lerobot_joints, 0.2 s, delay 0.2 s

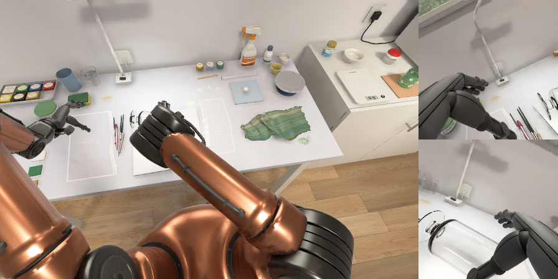R joints -46 91 -34 87 21 -40 45, 594 121 850, 41 42 -81, 91 -21 35, 81, tips 13 -26 93, 18 106 93, 4 107 93, -11 107 91. L joints 17 47 -27 99 -66 -50 59, 561 360 958, 35 -42 -84, -94 -16 -31, 81, tips 13 11 103, 18 -89 104, 3 -90 105, -11 -90 102. Torso joints 186. Camera 47 -10 1559, 50 -8 -86, -16 -99 0
{"right_j1.pos": -46.3, "right_j2.pos": 90.8, "right_j3.pos": -34.1, "right_j4.pos": 86.8, "right_j5.pos": 21.1, "right_j6.pos": -40.1, "right_j7.pos": 45.0, "right_grip.pos": 100, "right_thumb_x.pos": 12.8, "right_thumb_y.pos": -26.2, "right_thumb_z.pos": 92.8, "right_index_x.pos": 17.5, "right_index_y.pos": 106.1, "right_index_z.pos": 92.9, "right_middle_x.pos": 3.8, "right_middle_y.pos": 107.3, "right_middle_z.pos": 93.0, "right_ring_x.pos": -10.6, "right_ring_y.pos": 107.0, "right_ring_z.pos": 90.9, "left_j1.pos": 17.5, "left_j2.pos": 46.6, "left_j3.pos": -27.2, "left_j4.pos": 98.8, "left_j5.pos": -66.1, "left_j6.pos": -49.8, "left_j7.pos": 59.4, "left_grip.pos": 100, "left_thumb_x.pos": 12.7, "left_thumb_y.pos": 10.8, "left_thumb_z.pos": 103.1, "left_index_x.pos": 17.7, "left_index_y.pos": -89.0, "left_index_z.pos": 104.3, "left_middle_x.pos": 3.4, "left_middle_y.pos": -89.9, "left_middle_z.pos": 105.2, "left_ring_x.pos": -10.6, "left_ring_y.pos": -90.1, "left_ring_z.pos": 102.1, "t1.pos": 185.6}

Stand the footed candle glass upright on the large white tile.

{"right_j1.pos": -42.8, "right_j2.pos": 99.3, "right_j3.pos": -34.7, "right_j4.pos": 72.3, "right_j5.pos": 26.0, "right_j6.pos": -35.2, "right_j7.pos": 41.2, "right_grip.pos": 100, "right_thumb_x.pos": 12.9, "right_thumb_y.pos": -20.9, "right_thumb_z.pos": 97.7, "right_index_x.pos": 17.7, "right_index_y.pos": 97.8, "right_index_z.pos": 99.2, "right_middle_x.pos": 3.8, "right_middle_y.pos": 99.8, "right_middle_z.pos": 98.8, "right_ring_x.pos": -10.6, "right_ring_y.pos": 99.4, "right_ring_z.pos": 97.1, "left_j1.pos": 17.5, "left_j2.pos": 46.6, "left_j3.pos": -27.2, "left_j4.pos": 98.8, "left_j5.pos": -66.1, "left_j6.pos": -49.8, "left_j7.pos": 59.4, "left_grip.pos": 100, "left_thumb_x.pos": 12.6, "left_thumb_y.pos": 10.3, "left_thumb_z.pos": 103.3, "left_index_x.pos": 17.8, "left_index_y.pos": -89.0, "left_index_z.pos": 104.3, "left_middle_x.pos": 3.4, "left_middle_y.pos": -89.5, "left_middle_z.pos": 105.3, "left_ring_x.pos": -10.6, "left_ring_y.pos": -90.1, "left_ring_z.pos": 102.1, "t1.pos": 185.6}
